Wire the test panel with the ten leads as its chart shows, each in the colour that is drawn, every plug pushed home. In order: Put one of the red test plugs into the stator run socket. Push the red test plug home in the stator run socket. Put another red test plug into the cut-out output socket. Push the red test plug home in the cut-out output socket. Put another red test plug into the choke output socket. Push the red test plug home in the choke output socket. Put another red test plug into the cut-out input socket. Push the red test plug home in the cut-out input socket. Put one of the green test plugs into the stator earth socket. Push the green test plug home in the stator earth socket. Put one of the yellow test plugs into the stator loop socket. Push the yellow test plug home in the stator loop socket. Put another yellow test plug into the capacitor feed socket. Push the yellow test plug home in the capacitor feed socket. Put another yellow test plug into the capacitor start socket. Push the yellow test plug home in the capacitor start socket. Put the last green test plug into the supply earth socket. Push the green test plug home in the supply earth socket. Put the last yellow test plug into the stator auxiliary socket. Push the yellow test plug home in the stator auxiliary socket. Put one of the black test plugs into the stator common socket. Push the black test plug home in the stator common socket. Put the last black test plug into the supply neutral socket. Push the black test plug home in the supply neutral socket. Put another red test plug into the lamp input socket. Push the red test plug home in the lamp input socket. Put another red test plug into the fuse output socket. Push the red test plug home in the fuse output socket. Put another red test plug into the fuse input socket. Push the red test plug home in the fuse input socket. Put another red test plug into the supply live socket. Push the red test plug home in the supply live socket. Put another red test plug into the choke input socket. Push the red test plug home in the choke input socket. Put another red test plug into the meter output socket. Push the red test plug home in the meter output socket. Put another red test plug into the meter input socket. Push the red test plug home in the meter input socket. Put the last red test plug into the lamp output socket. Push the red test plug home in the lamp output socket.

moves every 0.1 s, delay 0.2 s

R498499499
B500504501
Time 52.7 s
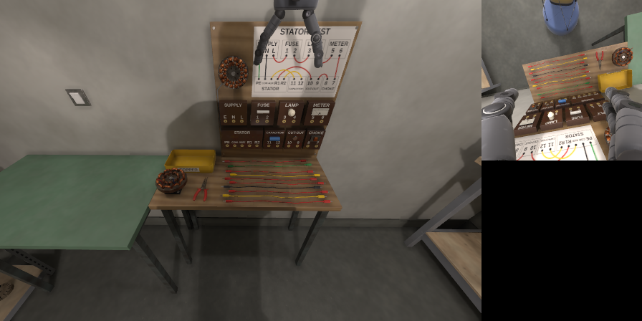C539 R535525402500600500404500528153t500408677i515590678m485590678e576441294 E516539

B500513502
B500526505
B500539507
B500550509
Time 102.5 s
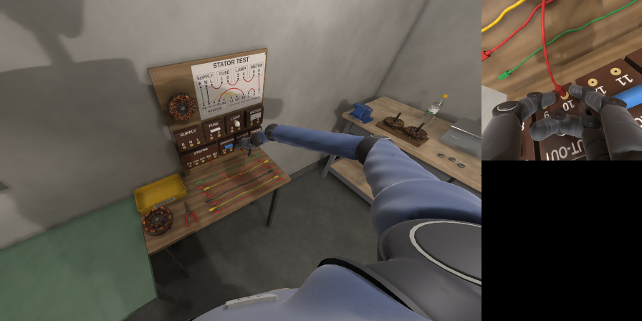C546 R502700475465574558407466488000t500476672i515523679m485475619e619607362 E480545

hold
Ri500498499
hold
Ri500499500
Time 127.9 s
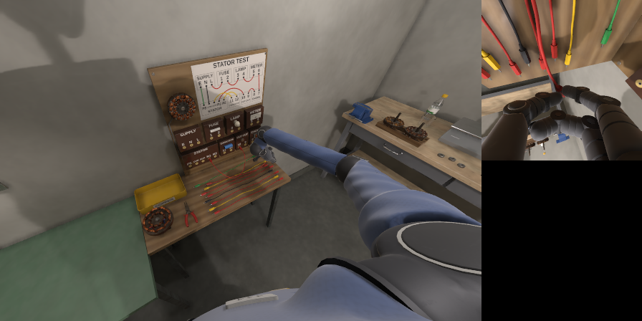C546 R553706460545571555453466582000t500490673i515509674m485475619e606627358 E480545

R535467470499490500500
R536466471499490500500
R535467470499490500500
R534466470499490501500
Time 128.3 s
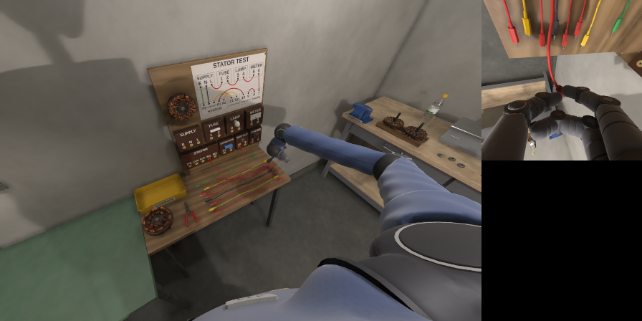C546 R570691447535571561441466573000t500490673i515509674m485475619e637612346 E480545

R532467471499489501500
R526472476499487501500
R514480485499485501500
R492496502500483501500
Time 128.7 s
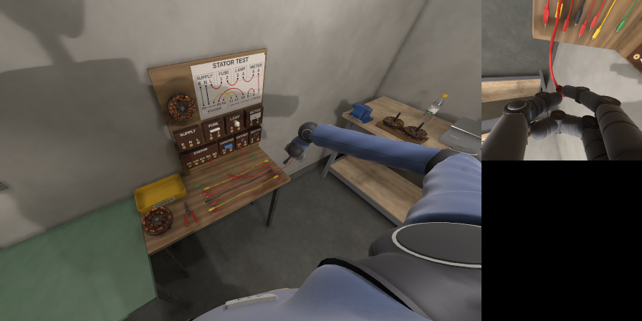C546 R582678437525571565430467563000t500490673i515509674m485475619e660593332 E480545

R471510518500481501500e505495494
R460519527500481501500e493508506
R458520528500481501500
R459520526500482501500
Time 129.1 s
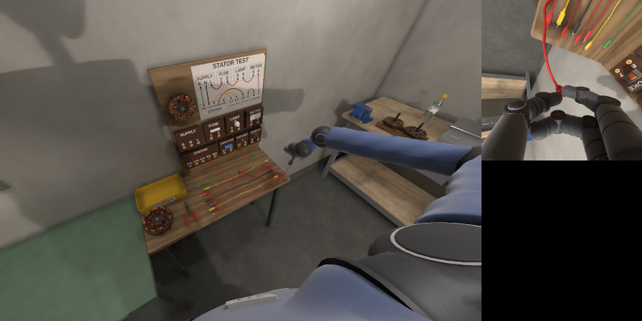C546 R575680441510572568418467547000t500490673i515509674m485475619e664588328 E480545

R460519526500482502500
R460519526500481502500
R460519527500481501500
R459520527500482501500
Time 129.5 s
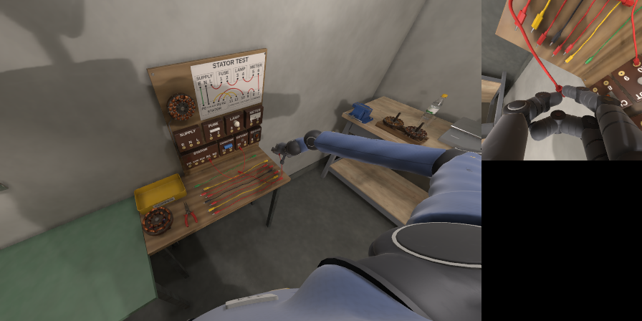C546 R559689453493573568409467526000t500490673i515509674m485475619e658595333 E480545

R459519528500483501500e472518521
R461517529500484501500
R465513530500485501500
R471510527500488500500
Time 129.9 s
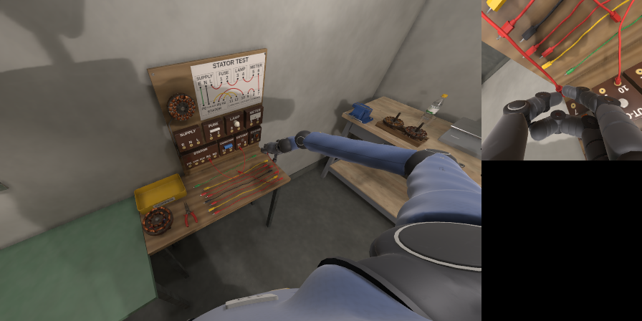C546 R542698465475574563406466503000t500490673i515509674m485475619e647604341 E480545

R477504526501491500500
R482501521501494500500
R487499516500497501500
R493498507
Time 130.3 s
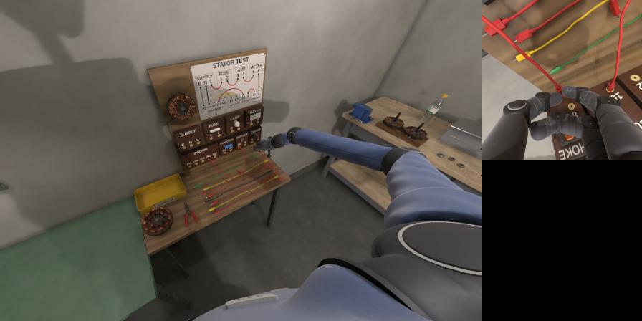C546 R531703476466574558407466488000t500490673i515509674m485475619e636609349 E480545

R498498501
hold
hold
hold
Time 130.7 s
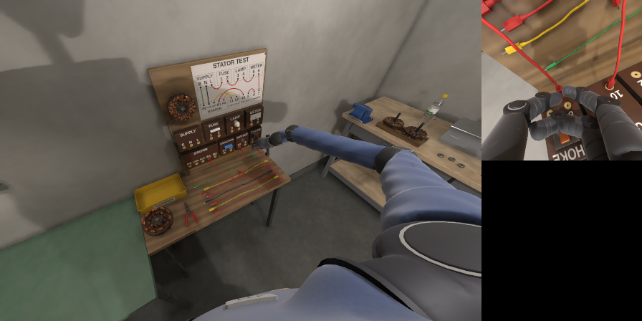C546 R528703479464573558407465487000t500490673i515509674m485475619e632610351 E480545

R498494506500500499500
R497491513499501498500
R496490515
R495493512499501499500
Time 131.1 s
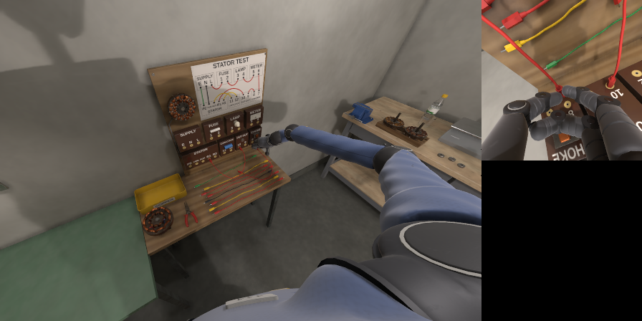C546 R528701483465574557407466487000t500490673i515509674m485475619e629610353 E480545

R496495509
R495496507
R496498505
R496498504e491499507
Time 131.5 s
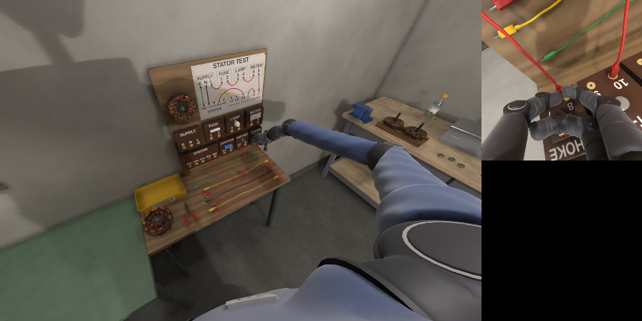C546 R527700487466575557406467488000t500490673i515509674m485475619e626609356 E480545

R496498504
R496497504
R497497503
hold
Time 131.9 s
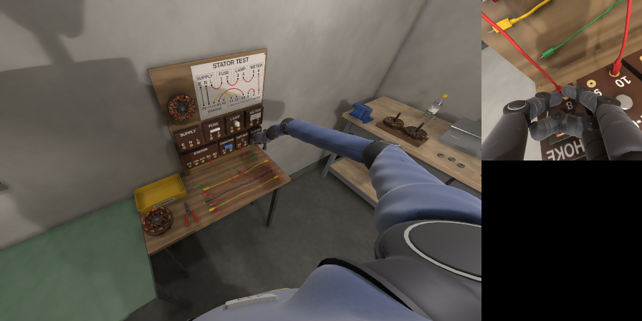C546 R525700489466575557406467488000t500489673i515509674m485475619e624609358 E480545

R498497500
hold
hold
Rt500498499i500487494
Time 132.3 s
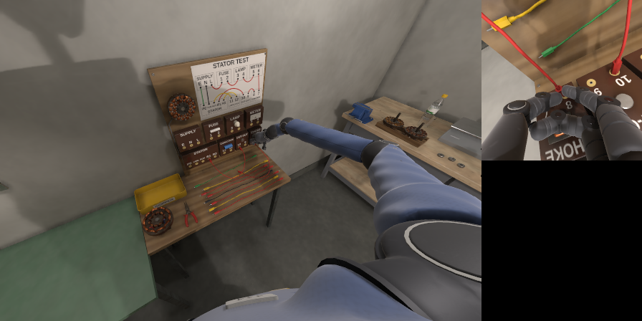C546 R525700490466575557406467488000t500489673i515509673m485475619e623609358 E480545

Rt500488500i500511503
Rt500488499i500517506
Rt500488499i500519506
R500498498500500500500t500488499i500505504
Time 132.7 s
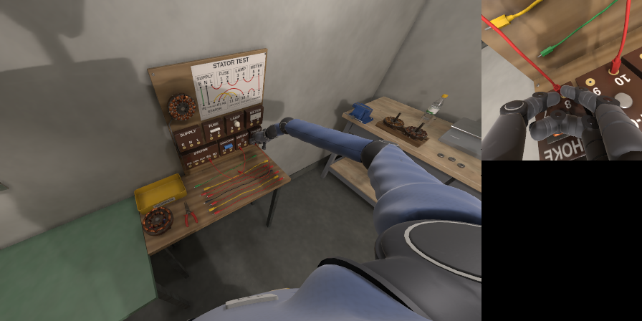C546 R525700490466575557406467488000t500483673i515511674m485475619e623609358 E480545

R500498498t500496498i500495501
Rt500501497i500492499
Rt500504498i500493499
Rt500503498i500496499
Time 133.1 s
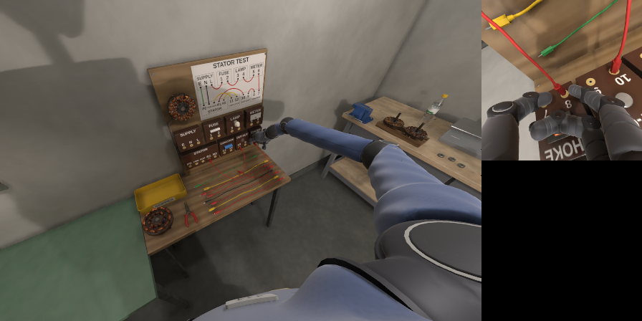C546 R525700490466575557406467488003t500472671i515520679m485475619e623609358 E480545

hold
hold
R501498495501501501500
R502498492502501501500
R504501490503501502500
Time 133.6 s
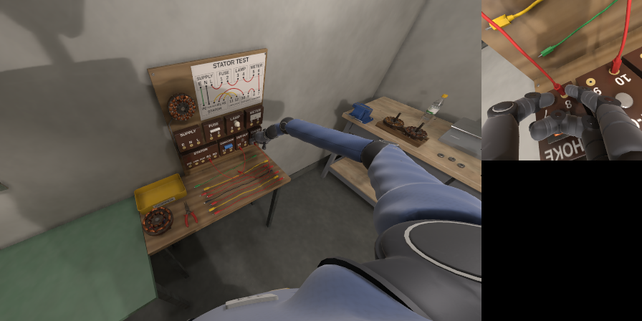C546 R525700490466575557406467488000t500476669i515515678m485475619e623609358 E480545

R504503490504502502500
R503507491503502502500
R500506495
hold
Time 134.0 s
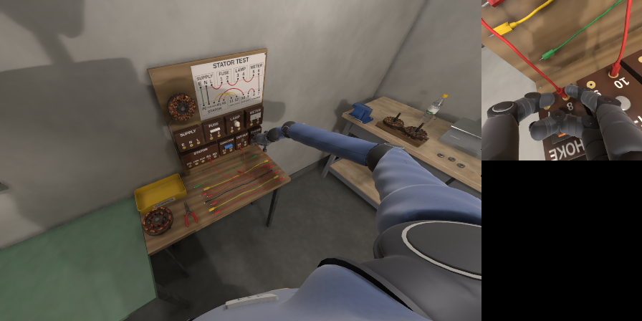C546 R527701487466572560407465489000t500476669i515515678m485475619e627610355 E480545

R499500499501500500500
hold
hold
hold
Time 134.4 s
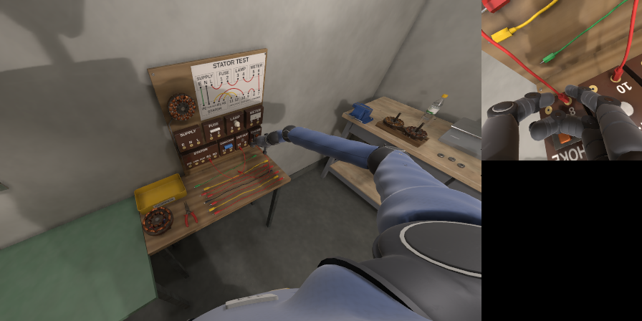C546 R527703486466571562407464489000t500476669i515515678m485475619e628612353 E480545

hold
R499497499
hold
hold
hold
